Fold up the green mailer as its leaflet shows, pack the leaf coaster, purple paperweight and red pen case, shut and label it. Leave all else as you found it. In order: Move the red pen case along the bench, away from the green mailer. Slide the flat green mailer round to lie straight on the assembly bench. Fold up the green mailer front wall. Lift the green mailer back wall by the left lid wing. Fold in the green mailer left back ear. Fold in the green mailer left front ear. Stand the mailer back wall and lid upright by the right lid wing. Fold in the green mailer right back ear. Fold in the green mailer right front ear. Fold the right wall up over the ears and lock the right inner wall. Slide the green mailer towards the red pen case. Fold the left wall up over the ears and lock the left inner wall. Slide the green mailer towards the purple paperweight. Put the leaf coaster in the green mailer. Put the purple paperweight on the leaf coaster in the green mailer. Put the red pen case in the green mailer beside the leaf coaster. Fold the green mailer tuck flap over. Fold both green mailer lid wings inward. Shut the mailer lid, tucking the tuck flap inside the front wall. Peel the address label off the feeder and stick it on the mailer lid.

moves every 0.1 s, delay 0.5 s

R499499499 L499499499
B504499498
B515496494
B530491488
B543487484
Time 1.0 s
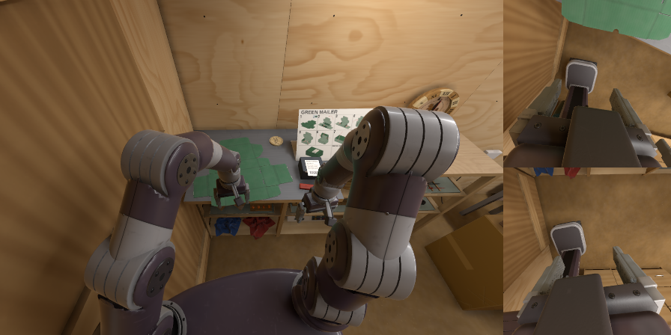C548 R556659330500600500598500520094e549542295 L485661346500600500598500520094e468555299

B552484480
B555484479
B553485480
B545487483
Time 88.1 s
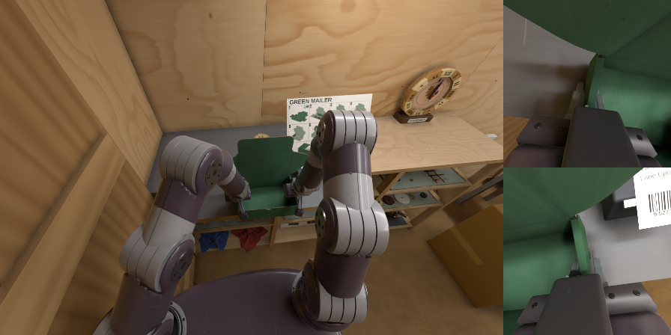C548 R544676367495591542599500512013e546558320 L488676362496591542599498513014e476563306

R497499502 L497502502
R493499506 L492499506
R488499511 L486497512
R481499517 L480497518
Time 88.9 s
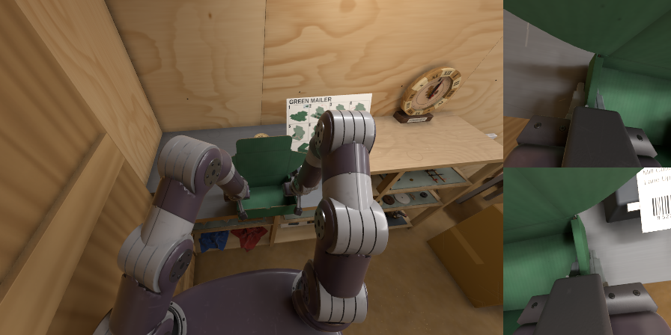C548 R541675369494590543599500513013e544558321 L486675364495590543599499512013e475564307

R479500519501499500500 L478498517
R484500514 L483498513
R489500509501499500523 L488498509500499500523
R495500504
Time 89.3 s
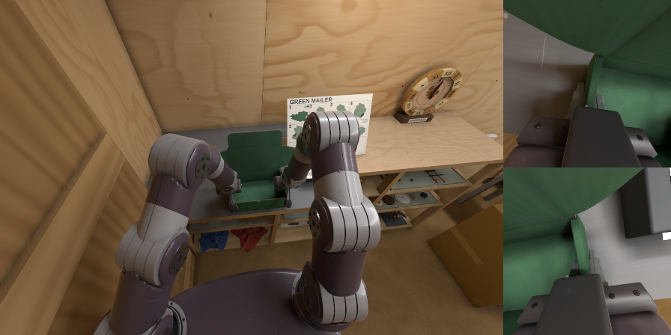C549 R533676376494590542599500513013e540560322 L478675371494590543599500513013e471565309

hold
L500499499
hold
hold
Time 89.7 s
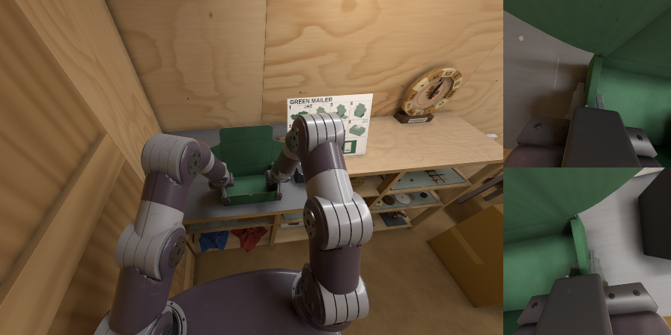C549 R525675383494590542599501514030e535563325 L470674378494590543599500514021e465567312

hold
R499498499e500499501 L499498499e500498502
R499493499e500494501 L499493499e500493502
R500485499e500487501 L500485499e500486502
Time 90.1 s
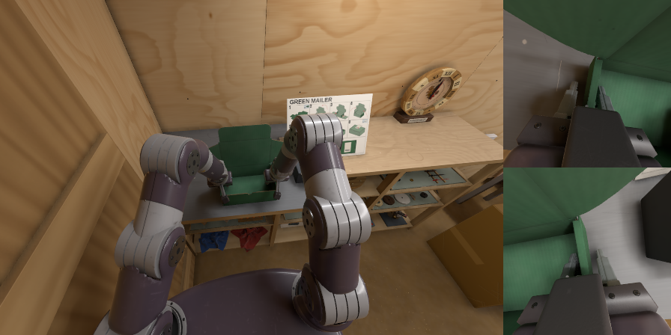C549 R525675384493590542599500515036e534563325 L469674378494590543599500514036e464567313

R500477499e500480500 L500478498e500479500
R500472499e500475498 L500472498e499475499
R500472499e500475499 L500471498e499475499
R500474499e500476500 L500474499e499476500
R499476499e500478501 L499477499e499478501
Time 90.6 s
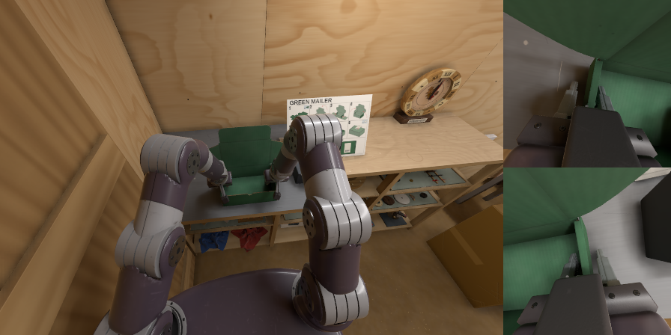C549 R525676384493590543599500515036e534563325 L469675378494590543599500514036e464567313

R499477499e500478501 L499478499e499479501
R500478499e500479501 L499479498e500480501
R500480498e500481502 L500480498e500481501
R500480499e500481502 L500480499e500481501
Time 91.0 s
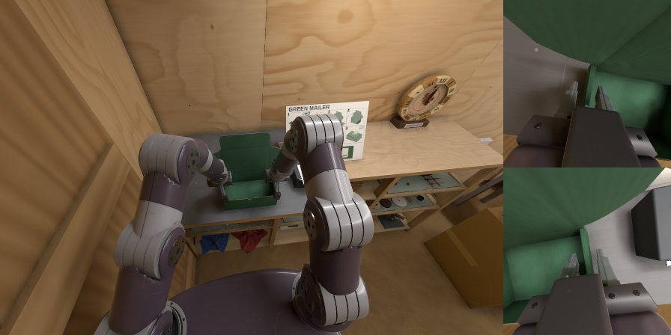C549 R525675384493590543599500515036e534562324 L469673378494590543599500514036e464565312

R500484499e500484503 L500484499e500484503
R500490499e500490504 L499491498e500490504
hold
R499499499 L500499499
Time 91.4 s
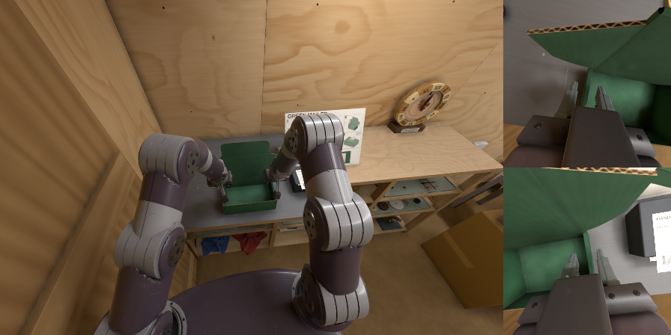C549 R525675384493590543599500515036e534563324 L469673378494590543599500514036e464566312

hold
hold
R508485494501502500512 L486499492502500500500
R516472491502503500531 L473499486503499500500
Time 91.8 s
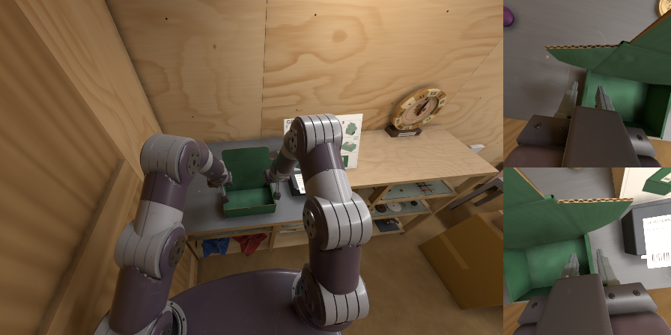C548 R525677384493590543599500515036e534564326 L469675378494590543599500514036e464567313

R520462489503504500500 L465499481504499500500
R522460489503504500500 L462499479504498501500
R520455492503504500512 L457499477505498500500
R514450498503503500500 L453500474505498500500
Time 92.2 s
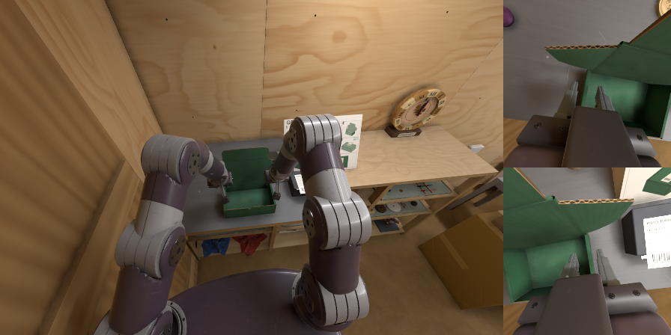C549 R525676384493590543599500514036e535562324 L469675378494590544599500514036e463567312

R505445506504501500507 L451501473505499501500
R496443514504499500500e501488484 L454502474504499501500e477512463
R490443519504498500506e500490488 L462502478503498501500e483512468
R488447519503497500500e498492483 L473501484502498501500
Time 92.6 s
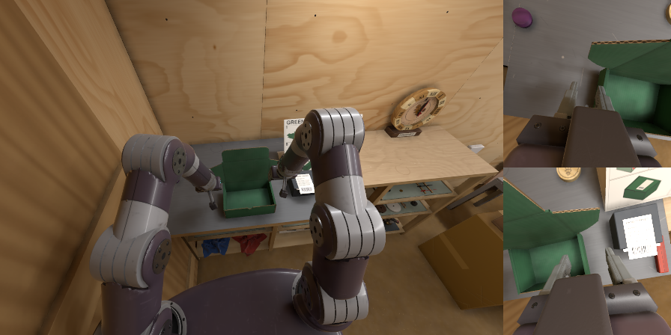C549 R533661380496588547600500509079e540551312 L454674372492587548599500516036e454565307

R489456516503498500500 L484501490
R492468511502499500500
R495480506502499500500
L499500498
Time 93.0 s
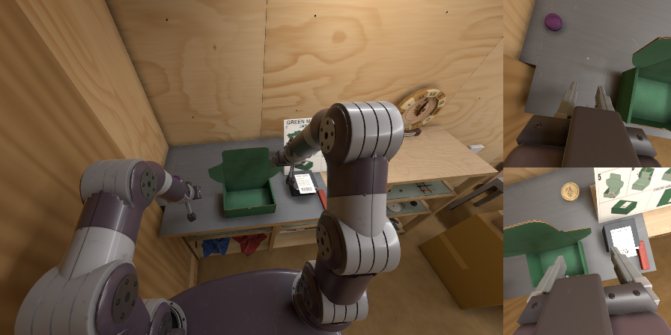C548 R534639384495586551600500509092e541543302 L435674363491583554598499518036e445569292

hold
L500499498
hold
hold
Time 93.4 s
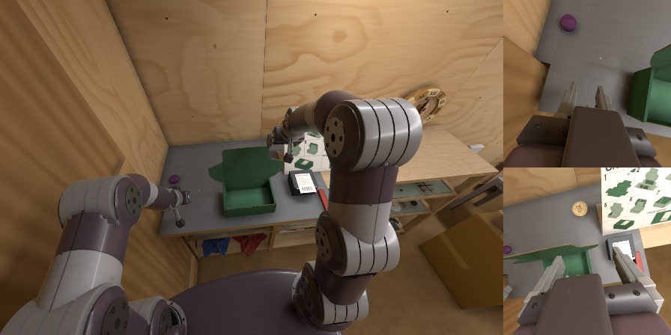C548 R529621390494584554599500511092e540540298 L430674359490583555598499519036e443569289

hold
B502494506
B504483516
R502499500 B508471528
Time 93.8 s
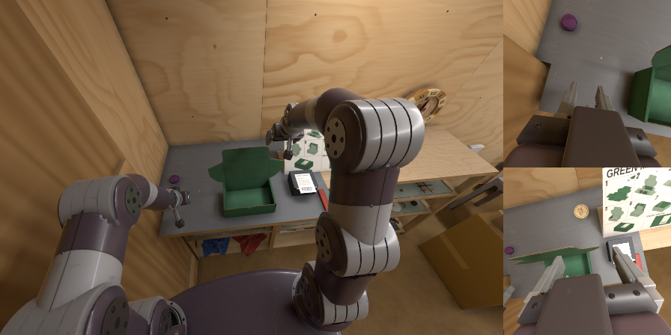C548 R529621390494584555599500512092e540540298 L430674359489583555598500520036e443569289

B511460538
B514450546
B517443554
B519439559
B519436562
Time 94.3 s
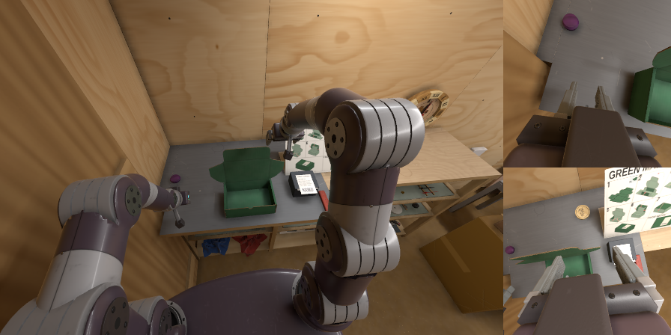C548 R530620390494583555599499512092e544540300 L431674360490583555598499519036e447569290

B519435562
B518439558
B517444554
B514451547
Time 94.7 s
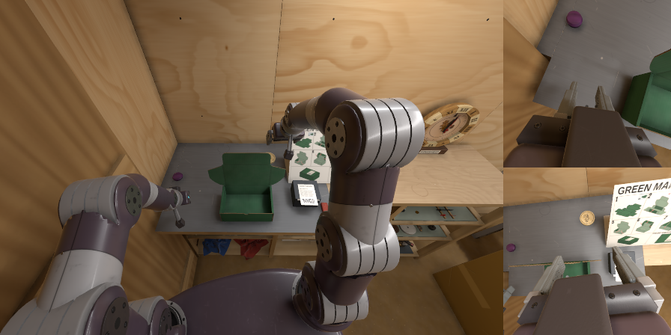C548 R530620391494583555599500512092e541540298 L430674360489583555598500519036e443569289

R497498498500500500500 B512460538
B508470528
B505483517
hold
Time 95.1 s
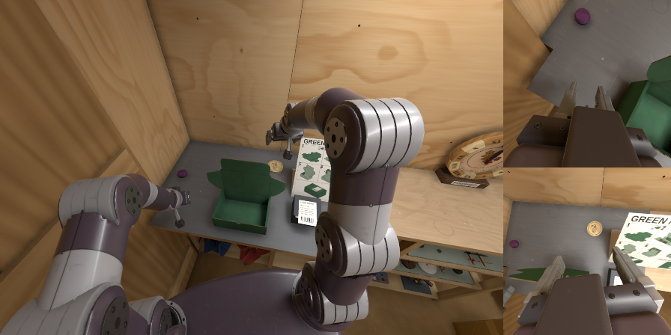C548 R529620390494584555599500512092e540540298 L429674359489583555598500519036e443569289

hold
hold
hold
hold
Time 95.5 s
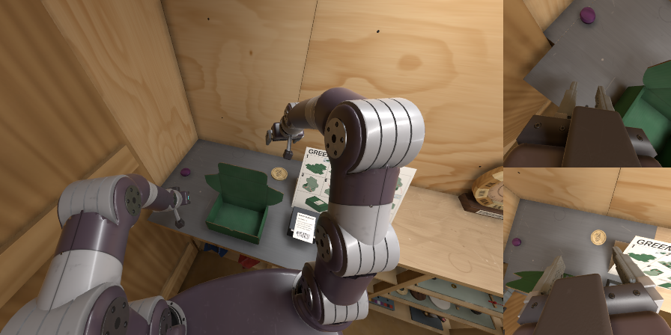C549 R529621390493584554599500512092e539540297 L429674359489583555598500520036e442569288

R506510513499502499500
R508521527497503497500
R508532537495504495500
R509539540495505494500
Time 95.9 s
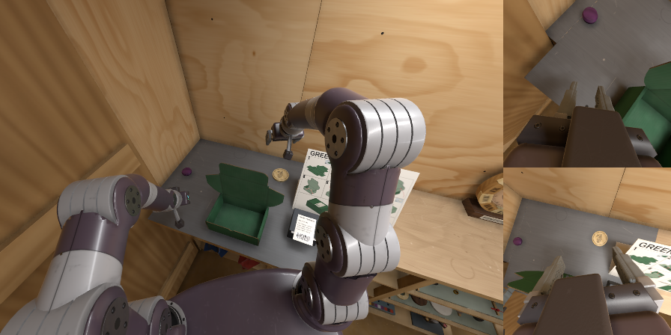C548 R529620390494584555599500512092e541540298 L430674359489583555598499520036e444569289

R510547535496505494500
R510553526496505494500
R510556517497505494500
R509557511497505495500
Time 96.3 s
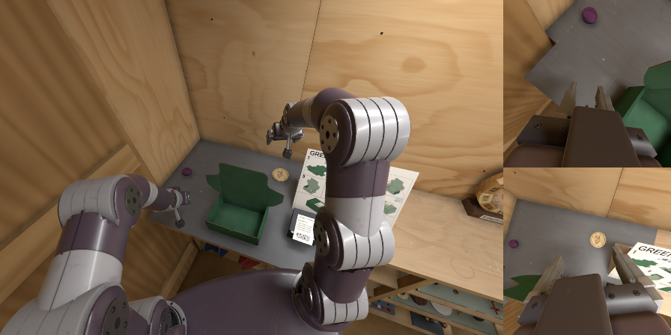C548 R531626398497585552600498509092e539546310 L429674359489583555598500520036e443569289

R508556505498503496500
R507553500498502497500
R506548497499502498500
R506542495
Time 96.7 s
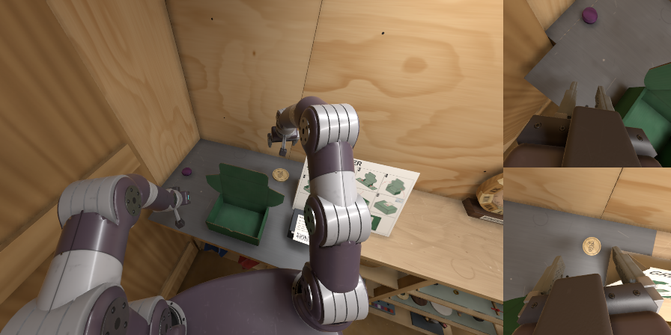C549 R535644410507589546600491503092e538558323 L430674359489583555598500520036e443569288

R505532495500501499500
R503520496
R501510497
hold
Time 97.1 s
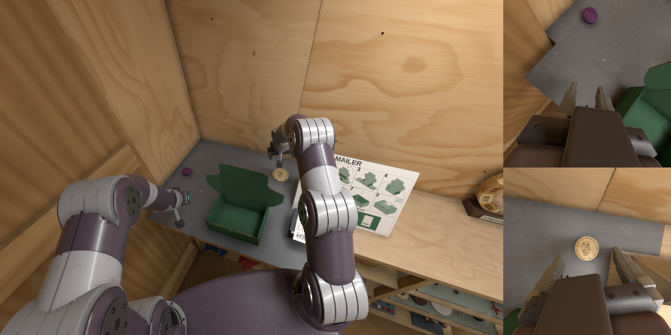C549 R538667413514590541599485499092e536573335 L430674359489583555598500520036e443569288

hold
hold
hold
hold
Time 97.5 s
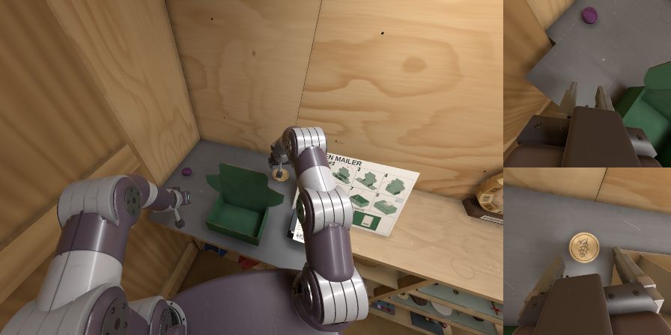C549 R540682412517590540599483497092e536582339 L430674359489583555598500520036e443569288

R500498499
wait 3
R499508502
R498518505
R497526508
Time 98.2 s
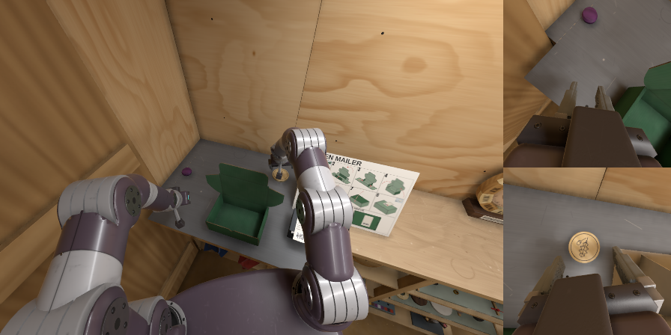C549 R540682412517590540599483497092e536582339 L430674359489583555598500520036e443569288

R497528509500500499500
R498527506
R500523503
R503518501500500501500
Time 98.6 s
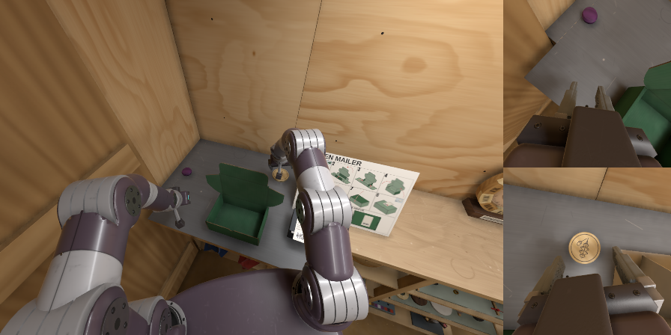C548 R540686414517590540599483497092e536586340 L430674359489583555598500520036e443569288

R506512500500500502500
R507508499501500504500
R506505498501500507500
R504504498501500509500
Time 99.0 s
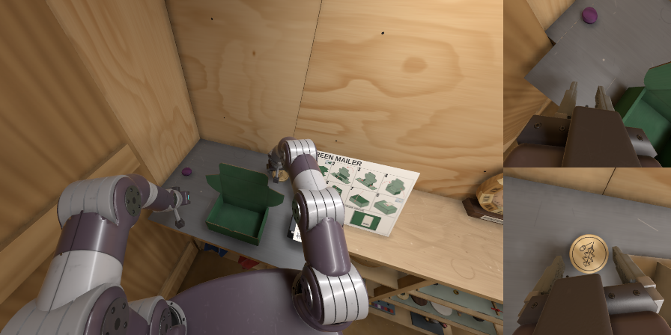C549 R539697416518590540598482497092e535597343 L430674359489583555598500520036e443569288

R503503499501500509500
R501503499500500507500
R500501499500500505500
R500500499500500503500
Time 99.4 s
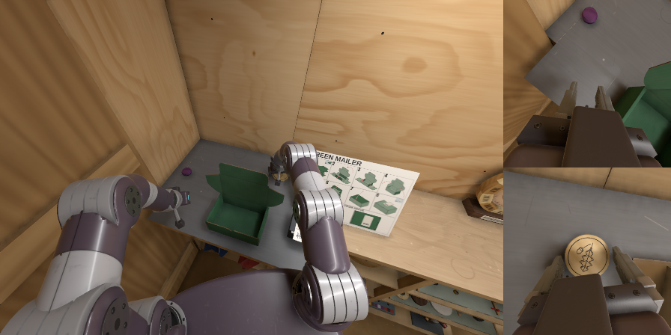C549 R541702417512591540599488497092e538600345 L430674359489583555598500519036e443569288

hold
hold
R500499499500500500493
hold
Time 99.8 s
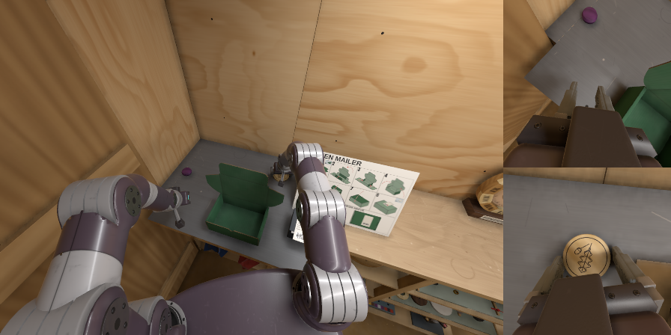C549 R542703417503592540600498497092e542600345 L430674359489583555598500520036e443569288

R500499499500500500493
hold
R500498499500500500493
R500498498501500500504
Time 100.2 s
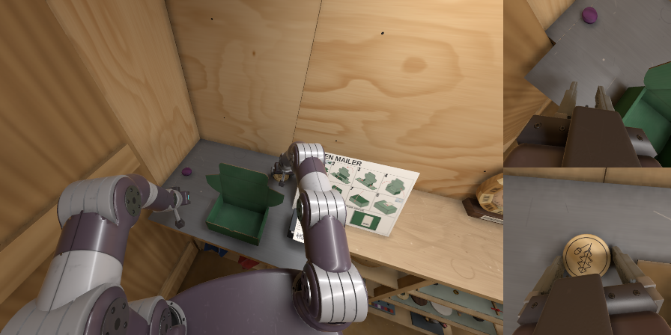C549 R542703417502592540600500497092e542600345 L430674359489583555598500520036e443569288

hold
R499499499500500500500
hold
R500499499
hold
